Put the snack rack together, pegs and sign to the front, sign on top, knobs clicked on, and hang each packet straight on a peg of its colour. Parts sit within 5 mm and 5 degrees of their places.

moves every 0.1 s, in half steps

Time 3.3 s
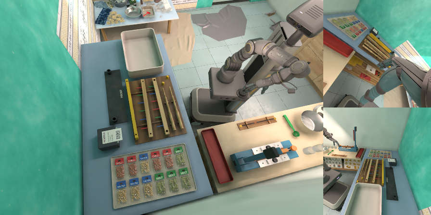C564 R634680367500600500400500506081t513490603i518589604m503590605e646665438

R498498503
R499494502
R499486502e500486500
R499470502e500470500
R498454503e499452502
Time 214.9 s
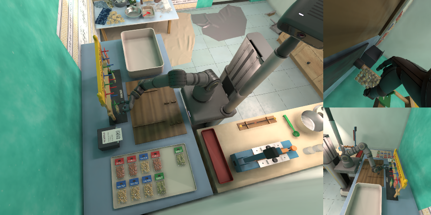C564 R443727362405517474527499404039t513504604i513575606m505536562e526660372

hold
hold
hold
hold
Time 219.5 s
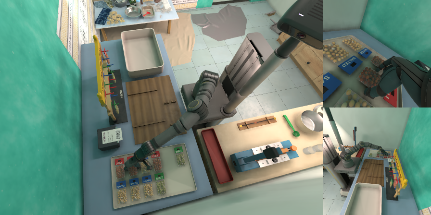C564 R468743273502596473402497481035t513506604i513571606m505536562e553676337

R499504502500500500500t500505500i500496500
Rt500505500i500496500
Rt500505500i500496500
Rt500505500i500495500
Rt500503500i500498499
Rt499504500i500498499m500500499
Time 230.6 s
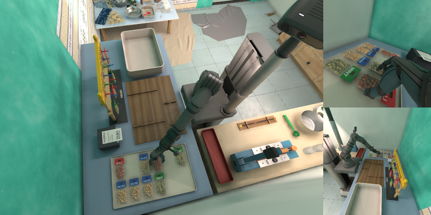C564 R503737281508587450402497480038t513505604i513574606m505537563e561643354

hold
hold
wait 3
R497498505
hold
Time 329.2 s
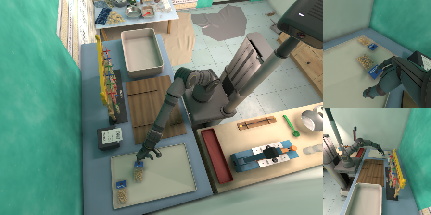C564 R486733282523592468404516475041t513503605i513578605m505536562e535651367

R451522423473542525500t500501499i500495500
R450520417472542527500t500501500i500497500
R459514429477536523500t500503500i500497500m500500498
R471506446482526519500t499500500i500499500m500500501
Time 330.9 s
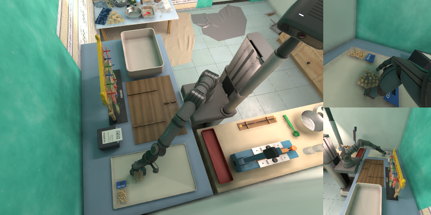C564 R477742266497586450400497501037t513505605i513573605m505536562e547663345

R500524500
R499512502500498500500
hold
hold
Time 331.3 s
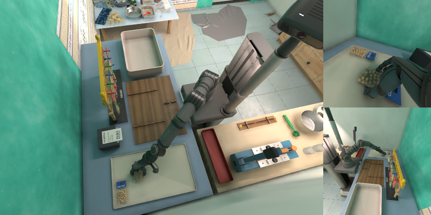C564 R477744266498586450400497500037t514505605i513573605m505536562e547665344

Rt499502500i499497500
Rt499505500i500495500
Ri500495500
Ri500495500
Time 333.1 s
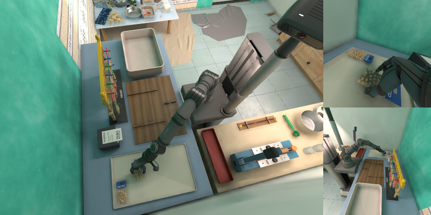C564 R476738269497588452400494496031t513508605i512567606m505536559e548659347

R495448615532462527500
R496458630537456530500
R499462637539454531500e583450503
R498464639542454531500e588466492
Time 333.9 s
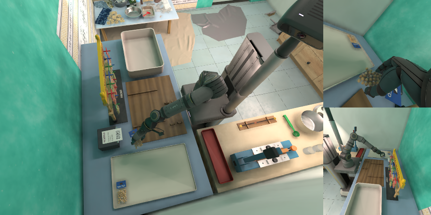C564 R474725311479597486421474444031t513508605i512567606m505536559e567644351

R478480632536452536500e506500499
R474488630536452539500e490510493
R468492628533450540500e471514493
R464498628532450541500e450522492
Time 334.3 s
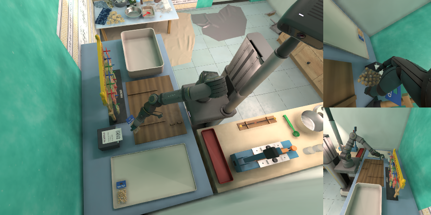C564 R469722332461592496445473421031t513508605i512567606m505536559e566645351

R458502626531448543500e431532494
R455508624530446545500e412540501
R450512623530446545500e397550512
R446516623528444544500e385556523
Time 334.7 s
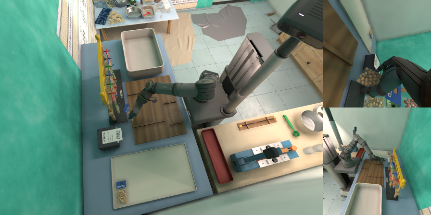C564 R461722352440580496477478405031t513508605i512567606m505536559e554650350

R444518622528444544500e380564537
R445520620527446542500
R448520612523450540500
R460514591519460532500
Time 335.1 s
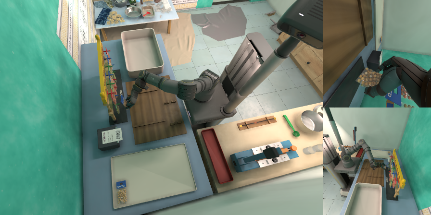C564 R452725371425565487511492401031t513508605i512567606m505536559e535660357

R471510565513470523500
R484504538509482516500
R492502519504492508500
hold
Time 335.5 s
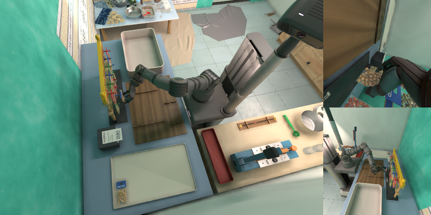C564 R448726379421558480525500403031t513508605i512567606m505536559e528665363

hold
Rt501504500i500496500m500500499
hold
hold
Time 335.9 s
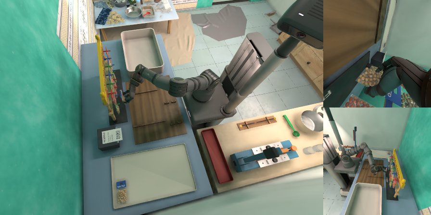C564 R448726379421558480524500403031t514508605i512567606m505536558e528665363

hold
hold
R500500500
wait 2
R496502499500498500500
R492502497499496502500
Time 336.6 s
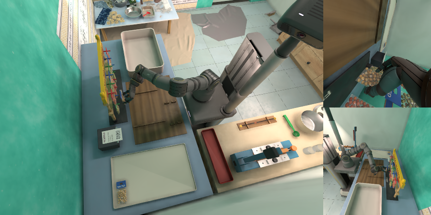C564 R448726379421558480525500403031t514508605i512567606m505536558e528665363

R485502497499496504500
R477502494499496504500
R471500493500496500500
R468500493501498496500
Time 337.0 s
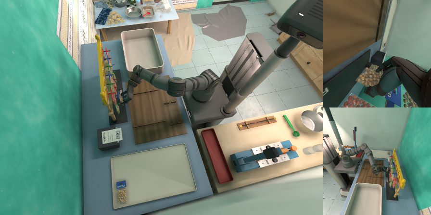C564 R444727378421557478527500404031t514508605i512567606m505536558e526667365

R472498495502500489500
R479500495505500486500
R485500497503500488500
R491500499502500489500t500503500i501497500
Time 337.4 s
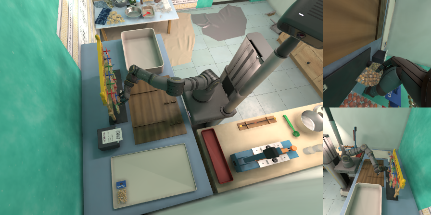C564 R441727377425562479527500404031t514508605i512567606m505536558e525668366

R494500501t500501500i500499500
Rt500499500i500501500
Rt500498500i500501500
Rt500498500i500502500
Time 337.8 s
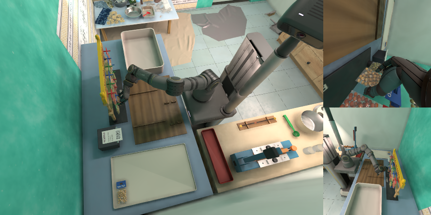C564 R440727377426564479527500404033t514506605i512568606m505536558e524669367

Rt500497500i500503500
Ri500505500m500500501
Rt499500500m500500503
hold
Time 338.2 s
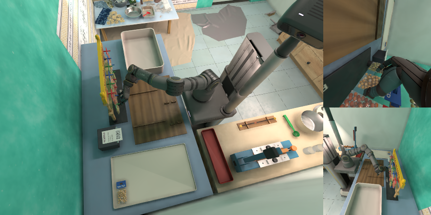C564 R440727377426564479527500404038t513504605i512573606m505536560e524669367

Rm500500503
hold
hold
hold
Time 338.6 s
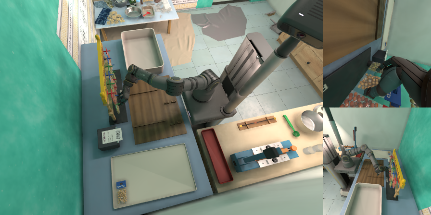C564 R440727377426564479527500404037t513505605i512573606m505536562e524669367

hold
hold
hold
hold
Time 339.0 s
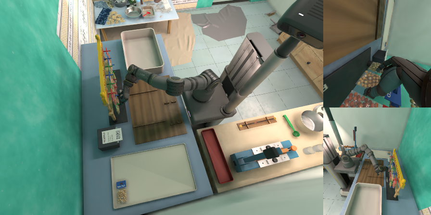C564 R440727377426564479527500404037t513505605i512573606m505536562e524669367

hold
hold
hold
hold
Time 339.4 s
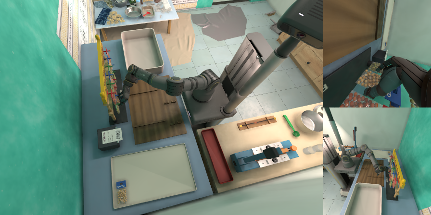C564 R440727377426564479527500404037t513505605i512573606m505536562e524669367

hold
hold
hold
R509492501t500499500i500501500
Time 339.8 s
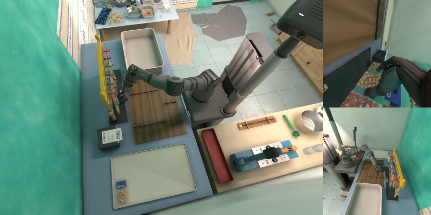C564 R440727377426564479527500404037t513505605i512573606m505536562e524669367

R519484503e511490488
R535474495496504495500e522478479
R543472479491508489500t500496500i500504500
R544480443481518478500t500490500i500510500
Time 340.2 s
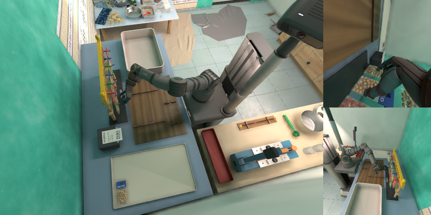C564 R446723375427565479524496403041t513502605i512577606m505536562e527666364

R542494410474528468500t500486499i501514498
R538506383468534461500
R537512371466538458500e564468449
R537514368464538456500e563474453
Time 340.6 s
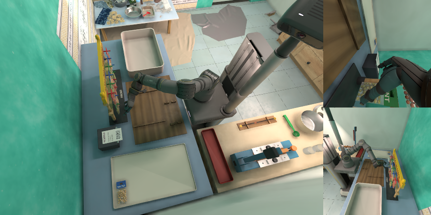C564 R452724357438576480503477403059t513490604i513587605m505536562e536659357

R535514367465538455500e561476459
R534514368464538454500t500499500e557476469
R531512369463540455500e553478476
R531512369463540455500e548482479
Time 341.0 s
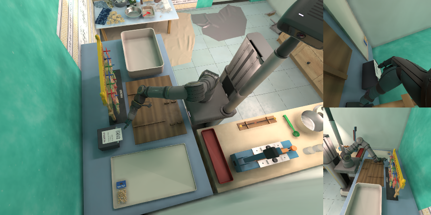C564 R458727336454585475475461411060t513489603i513587604m505536562e545656351

R528514369462542453500e542486480
R524514369462542453500e536492483
R519514368462544450500e527498485
R516512366462544450500e522504486
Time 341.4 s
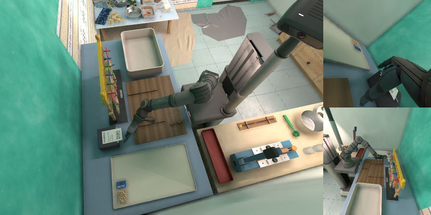C564 R463730314471590466444456430060t513489603i513587604m505536562e552654348

R513510366460546449500
R511512367460548449500
R507512369458548447500
R504512370458550445500
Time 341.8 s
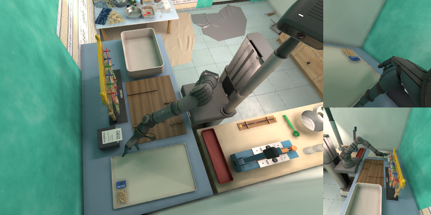C564 R465732292487587452417464458060t513489603i513587604m505536562e553656346

R502512369458550445500
R501512367459552443500
R501512367459550443500
R500512372459550446500
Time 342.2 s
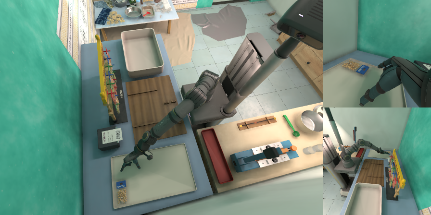C564 R466734270497576436401487489060t513489603i513587604m505536562e547661346

R498510382462546450500
R498508407468538459500
R498504436477526470500
R498502464488516482500
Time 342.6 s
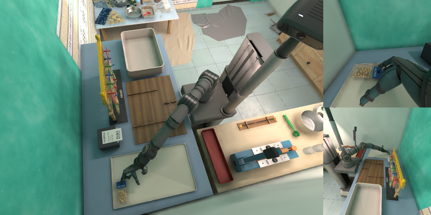C564 R466735254499565424401510510060t513489603i513587604m505536562e541673344

R498500484494508491500
hold
R500498500
hold
hold
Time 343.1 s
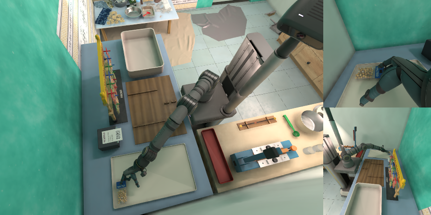C564 R466735253499564423402513512060t513489603i513587604m505536562e540676344

R499510502
R499520502499500502500
R499530502
R499532502
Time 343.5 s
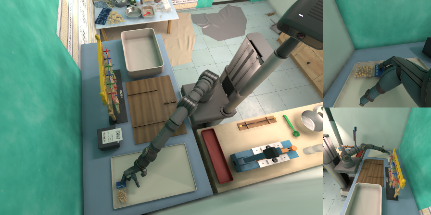C564 R466738253499564423401512512060t513489603i513587604m505536562e540678343

R499526502
R499522502
hold
R501506503
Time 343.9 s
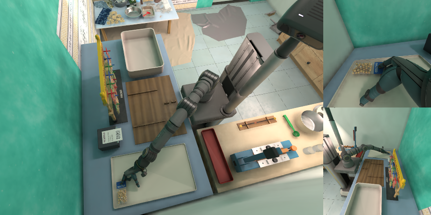C564 R466742253498564423401512512060t513489603i513587604m505536562e540681343

R508502506
R517500511
R528498519
R535496526
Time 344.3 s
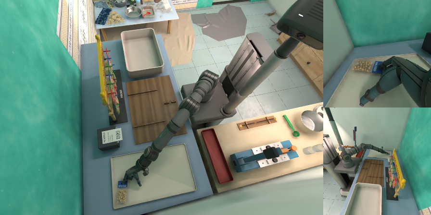C564 R469742254499563423401512512060t513489603i513587604m505536562e543678342

R544496532499500497500
R549496535
R551498539501500496500
R553498539501500496500
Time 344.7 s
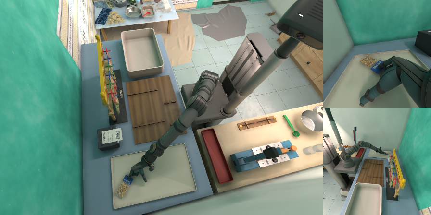C564 R477742260500563423402514512060t513489603i513587604m505536562e551670340

R553498539e557460491
R553498539501500496500e559466492
R552498538501500496500e557468495
R552496538e552468499
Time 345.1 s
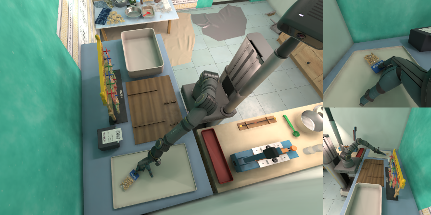C564 R485742266501564423402516512060t513489603i513587604m505536562e560663339

R552498538498500496500e548470501
R553498539498500496500e548470504
R553498539e546472507
R555498537501500496500e545474509
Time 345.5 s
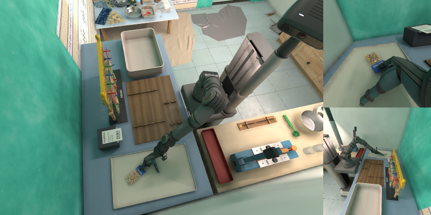C564 R494741272502563422402517512060t513489603i513587604m505536562e568659339

R553498536501500496500
R553498536501500496500
R549498535
R546496531499500497500
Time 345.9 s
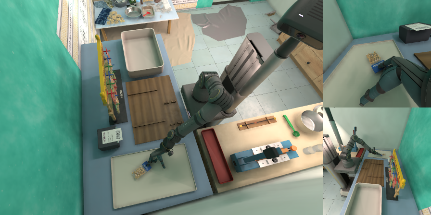C564 R502741278503563422403519512060t513489603i513587604m505536562e575655341

R535492526499500497500
R526484518
R515468510
R507456507
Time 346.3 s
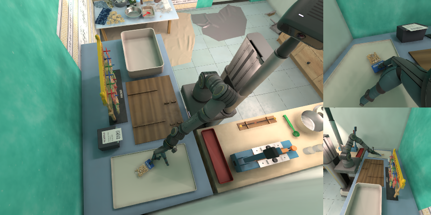C564 R506738280504563422403520512060t513489603i513587604m505536562e578651343

R502454504
R501464503
R499478502
hold
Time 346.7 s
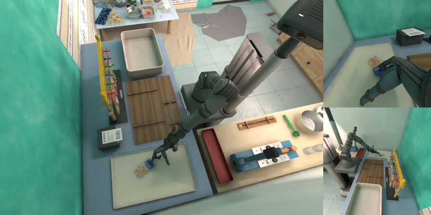C564 R507733281504563422403520512060t513489603i513587604m505536562e578646347

hold
hold
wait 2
R496496499503492507500t500507501i499494501
R491494499505484513500t500513501i499489501
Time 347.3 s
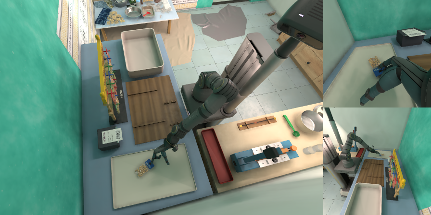C564 R507732280504563423402519510055t513492604i513583606m505536562e578646348

R483492496512468525500t500513501i500488500e498512489
R476492496517454536500e494516484
R473490494522444546500t500505499i500500499
R470488494523438552500t500495499i500498500
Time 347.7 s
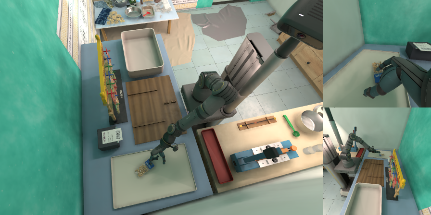C564 R503731280509571431401499486038t513504605i513574605m505536562e577648345

R468488493523434555500t500498500i500496500m500500499
R468488493525432556500i500499500m500500501
R470490491525432556500t500503500i500498500m500500499e477532477
R470492491525432556500t500503500m500500498e477536477
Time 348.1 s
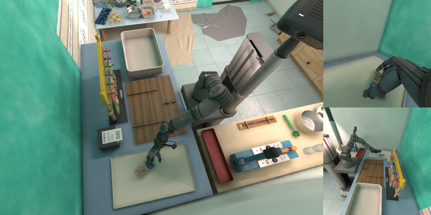C564 R498730279508583445418475449038t513503605i513571605m505536561e574652342

R472496491523432555500i500498500e475540476
R472500491523432555500t500502500m500500498e470542477
R472502491523432555500t500501499i500503500m500500502e469544479
R471504490523432555500e465546481
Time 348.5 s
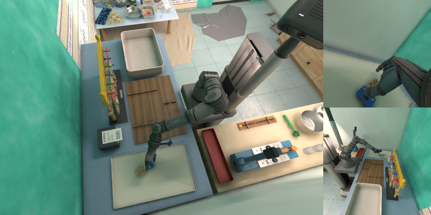C564 R494730277500591458453463420036t513505605i513572605m505536561e570659338

R473508489522432553500e461548483
R475510488522432553500e461548486
R475514488522432553500
R473516486521430555500
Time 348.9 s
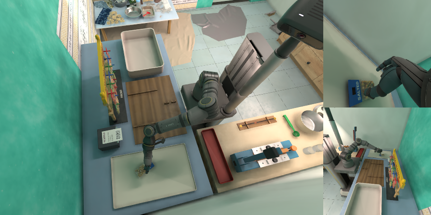C564 R489732275486593467498466406037t513505604i513573605m505536562e564666336

R473518486521430555500
R475518488519430554500
R477518487520434552500
R479516488518438548500
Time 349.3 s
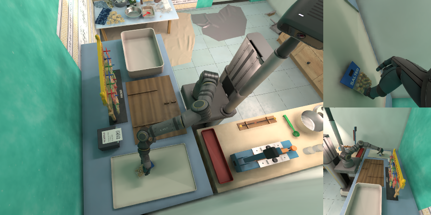C564 R485735273470590469542483411037t513505604i513573605m505536562e557674335

R481512492515450539500
R485508494510464528500
R492504497506478516500
R496502499
